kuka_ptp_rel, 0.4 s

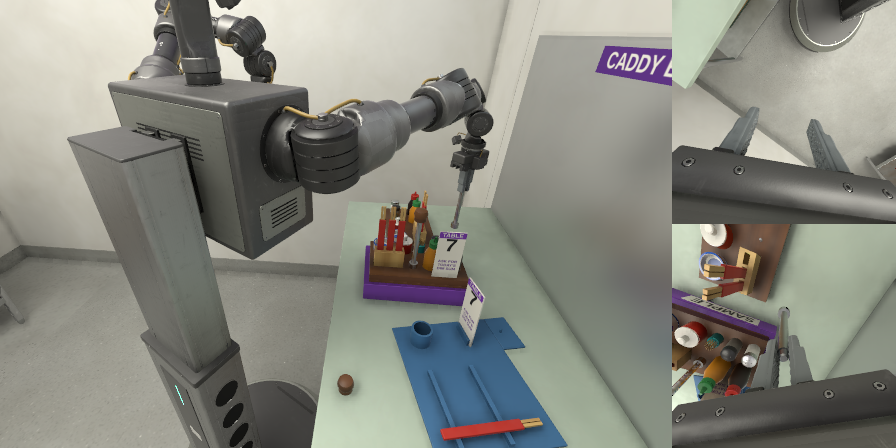R joints 99 14 -130 34 -75 36 -132, 688 -346 1077, 0 0 -100, 90 -44 0, 13. L joints 131 37 -111 130 -72 28 -119, 409 238 1220, 0 0 -100, -86 51 0, 60. Torso joints 855. Base. Camera -326 -558 1507, 70 50 -51, 58 -82 0

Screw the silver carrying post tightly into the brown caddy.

R: PTP_REL {A1 -0.08, A2 -0.25, A3 -0.26, A4 -0.32, A5 0.08, A6 0.30, A7 -0.01}
R: GRIP(0.0)
L: PTP_REL {A1 0.07, A2 0.09, A3 0.03, A4 0.17, A5 -0.01, A6 0.03, A7 0.09}
SET_base({forward 0.0, left 0.0, turn_left 7.75})
